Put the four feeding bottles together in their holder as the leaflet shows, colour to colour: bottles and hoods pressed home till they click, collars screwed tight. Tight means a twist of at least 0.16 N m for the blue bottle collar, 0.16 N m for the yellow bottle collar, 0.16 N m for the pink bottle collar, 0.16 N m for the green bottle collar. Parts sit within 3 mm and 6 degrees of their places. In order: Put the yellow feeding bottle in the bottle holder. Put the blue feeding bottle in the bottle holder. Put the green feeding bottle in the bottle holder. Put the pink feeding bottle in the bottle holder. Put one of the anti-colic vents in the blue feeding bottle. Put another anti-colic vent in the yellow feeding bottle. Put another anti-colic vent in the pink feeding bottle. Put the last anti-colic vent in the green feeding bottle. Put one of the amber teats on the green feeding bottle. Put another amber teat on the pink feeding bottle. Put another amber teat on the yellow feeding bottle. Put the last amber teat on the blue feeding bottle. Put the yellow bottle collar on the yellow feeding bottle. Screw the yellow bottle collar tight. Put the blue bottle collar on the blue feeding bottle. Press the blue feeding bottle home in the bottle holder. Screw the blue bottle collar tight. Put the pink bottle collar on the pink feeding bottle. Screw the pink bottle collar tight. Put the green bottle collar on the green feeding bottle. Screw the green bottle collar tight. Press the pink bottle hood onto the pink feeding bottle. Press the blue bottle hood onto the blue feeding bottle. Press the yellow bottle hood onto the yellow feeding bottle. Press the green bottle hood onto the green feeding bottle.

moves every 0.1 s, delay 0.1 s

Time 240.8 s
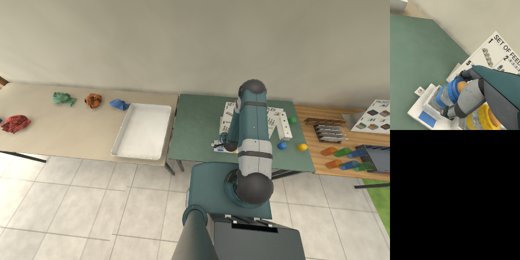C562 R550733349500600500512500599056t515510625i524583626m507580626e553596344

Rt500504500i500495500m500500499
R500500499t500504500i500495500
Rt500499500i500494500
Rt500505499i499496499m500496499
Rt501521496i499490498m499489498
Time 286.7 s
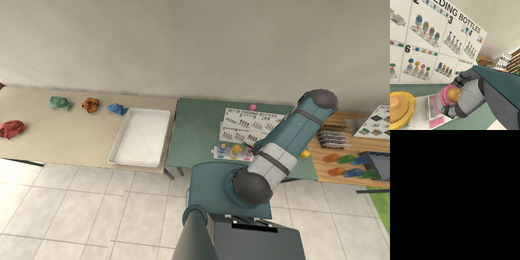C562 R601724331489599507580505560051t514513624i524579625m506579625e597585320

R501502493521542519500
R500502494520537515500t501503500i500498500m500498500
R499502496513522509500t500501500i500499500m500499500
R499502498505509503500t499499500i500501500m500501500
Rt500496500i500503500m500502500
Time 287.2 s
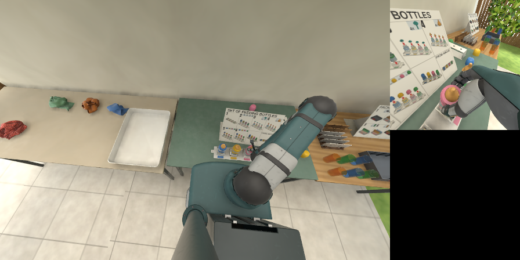C562 R601724331480586546598518509052t514513625i524580626m506581625e601591319

R499501499500500500500t500496500i500504500m500503500
hold
R500499501498497500500
R501498504488485497500
R501497506478470495500
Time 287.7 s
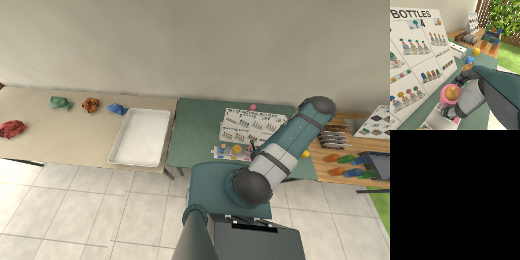C562 R601725330479588543598518512059t514509625i524584626m506584625e602591319

R500497507474458491500
R499497507475451488500t501500500
R497498506479449485500
R495499505482448482500
R494500503486447479500
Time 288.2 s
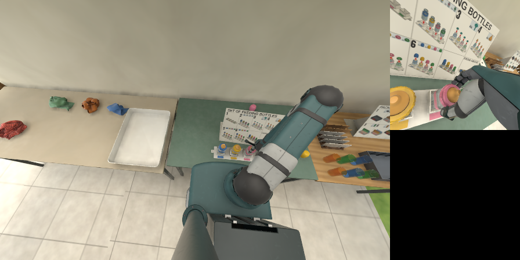C562 R601724331490599487564517575060t515509625i524584626m506584625e596580319

R493500502489449476500
R493501500493454474500
R493502498496461475500t500504500i500495500m500495500
R496502499498477483500
R499502500500494496500t500505500i500495500m500495500
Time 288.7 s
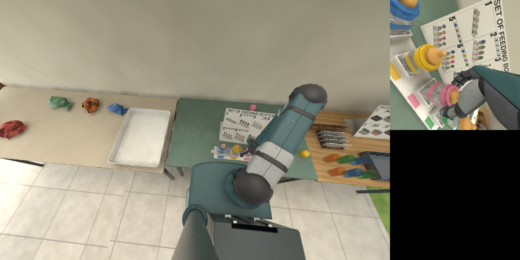C562 R600724331546587485497518598055t515511625i524581626m506582625e591584325

R503501501501514511500t500504500i500501500m500495500
R505499501502531522500t500499500i500501500m500495500
R506499500506543526500t501502500i499498500m500499500
R507499499509549525500t501503500
R506500497512551523500
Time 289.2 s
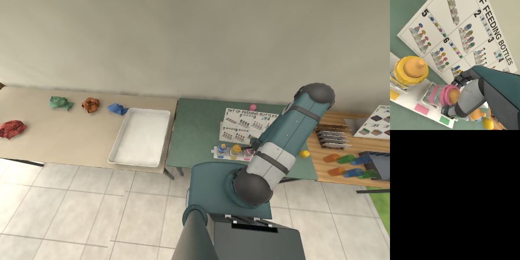C562 R600724331511597478536516592052t515513625i524580626m507580626e592581323

R505500496515553520500m500497500
R503501494519552517500
R502502492523551514500m500497499
R500503491526546510500
R498503492526538507500t501501500i500499500m500498500
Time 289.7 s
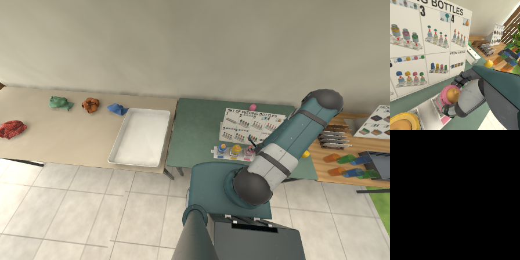C562 R601724331475594522593517532051t515514625i523579626m507581625e598583318

R498502494517523504500t500501500m500499500
R499502498505506501500t500499500i500501500m500501501
R500500502489486497500t499496500i500503500m500502500
R500498505478470495500t499496500i500504500m500503500
R500497507474458491500
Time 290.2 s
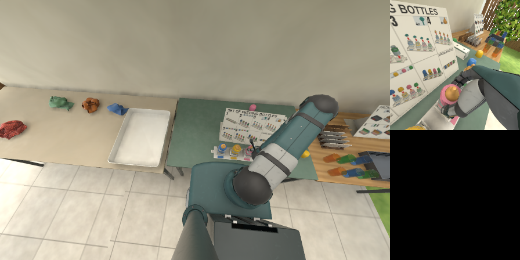C562 R601725331477591533596517521056t515512625i524582626m507583626e601589319

R498497507475451488500
R497498507479448485500
R496499505482448482500m499499500
R494500503486448479500
R493500502489449476500
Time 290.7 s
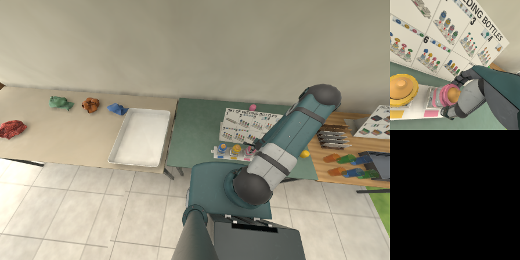C562 R601724331500598480550517585059t515510625i524584626m506584626e595580320

R492501500493454474500
R493502499496461475500
R496501499498477483500
hold
hold
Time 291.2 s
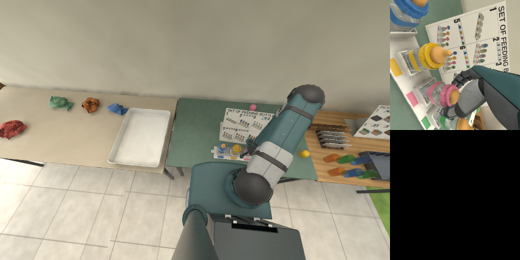C562 R600724331549586487495518598059t515510625i524584626m506584626e591585326

hold
Rt500504500i500496500m500495500
R500501500500503502500
R503501501501515511500t500504500i500496500m500494500
R506500502503531521500t500504500i500500499m500500499
R507499501506543526500t501500500i500499500m500499500
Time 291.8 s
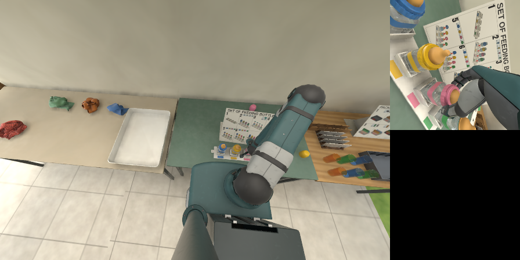C562 R600725331542589483502517598052t515513625i524581626m506580626e591584325

R507498499509549526500t502503500i500498500m500498500
R506499498512552523500m500497500
R505500496515552520500
R503501494519552517500t500503499
R502502492523551514500
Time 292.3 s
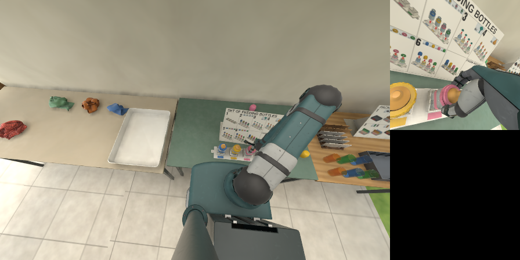C562 R601724331484598492572517567051t515513625i524580626m506580626e596580319

R500502492526546510500t500502500
R498503492526538507500t500501500m500498500
R498503494517522504500m500499500
R499502497505506501500t500499500i500501500m500501500
R500500502489486498500t500496500i500504500m500502500
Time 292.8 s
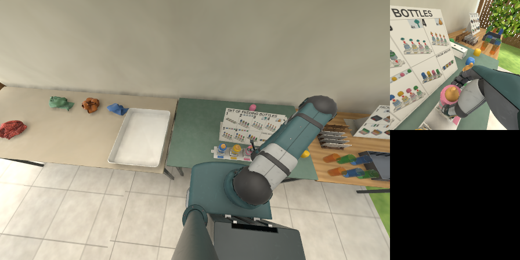C562 R601725331480587545598518510051t515514624i524580626m506581626e602591319

R500498505478470495500t500496500m500503500
R500497507475458491500
R499497507476451488500m500501500
R497498507479448485500
R495499505482447482500
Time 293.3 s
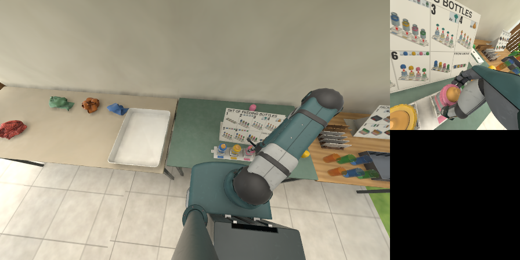C562 R601725331479598501582517555059t515510624i524584626m506584626e597581319

R494500503486448479500
R493501502489449476500
R493501500493454474500
R493502499496461475500t500506500i500495500m500495500
R496502499498477484500
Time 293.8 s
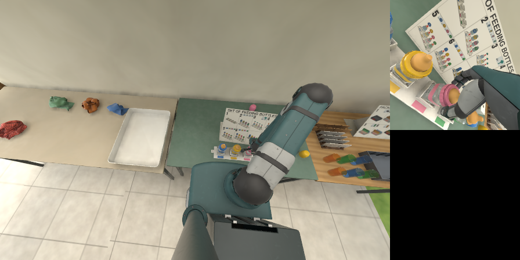C562 R600724331532593480513517598059t515510624i524584626m506584626e592582324

R499501499500494496500i500495500m500495500
R503500500501514510500t500499500i499500500m500494500
R505500501503531521500t500502500i499498500m500498499
R506499501506543526500t501503500
R507499499509549526500
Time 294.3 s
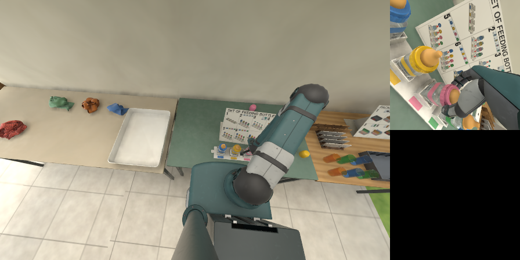C562 R600725331531593480514517598052t515513624i524581626m506579626e592583324

R506500497512552523500
R505500496515553520500
R503501494519552517500
R502502492523551514500
R500502492526546510500
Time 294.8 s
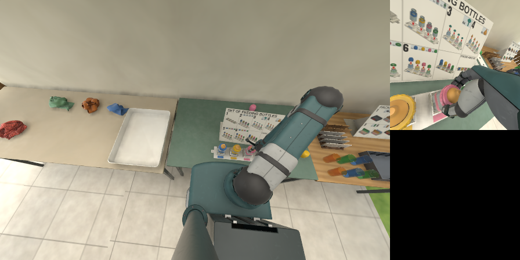C562 R601725331478598502583517554051t515514624i524580626m506581625e597581319

R499503492526538507500t501502500m500498500
R499503495517523504500t500501500i500499500m500499500
R499502498505506501500t500499500i500501500m500501500
R500500502489486497500t499496500i500503500m500503500
R500498505478469494500i500504500m500503500
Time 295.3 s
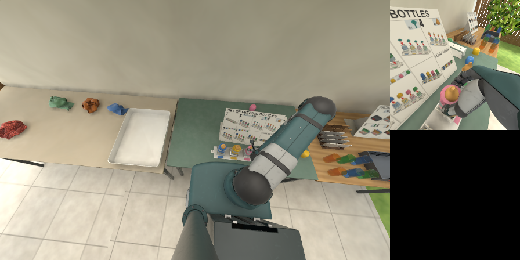C562 R601725330480587546598518509052t515514624i524581626m506582625e602592319

R500497507474458491500t500497500i500502500
R499497507475452488500m500501500
R497498507479449485500m500499500
R495499505482447482500
R494500504486447479500
